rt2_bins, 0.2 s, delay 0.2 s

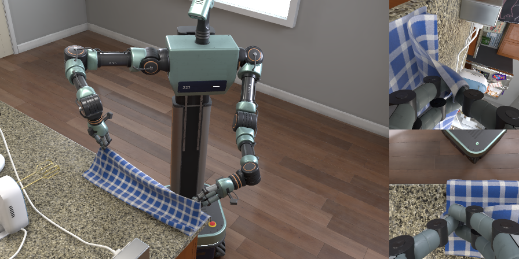R 356 -462 1043, -24 10 -97, 66 74 -9, 0, tips 0 -4 145, 12 3 147, -12 8 147. L 688 -114 1002, 26 -93 -26, 26 -20 95, 0, tips 0 6 146, 12 -5 149, -12 2 146. Camera 1742 -362 2061, -81 17 -56, 17 98 6

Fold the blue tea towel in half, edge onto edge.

0 120 135 119 131 133 128 255 128 128 128 128 128 128 128 128 128 123 134 121 135 124 125 254 128 128 128 128 128 128 128 128 128
